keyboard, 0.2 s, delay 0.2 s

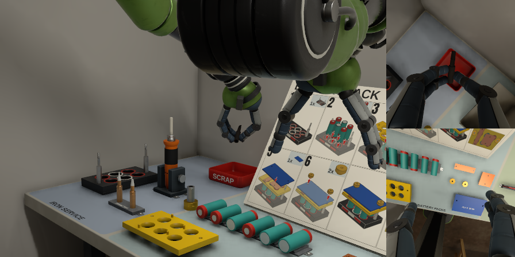R 193 175 725, 3 100 4, 87 0 -50, 126, tips 0 -75 146, 12 74 147, -12 74 147. L 110 259 1215, -4 90 43, 98 12 -18, 6, tips 0 12 145, 12 -11 146, -12 -11 146. Base. Camera 1178, 0 20 98, 100 -1 0

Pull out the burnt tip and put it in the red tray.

L> f19 x6
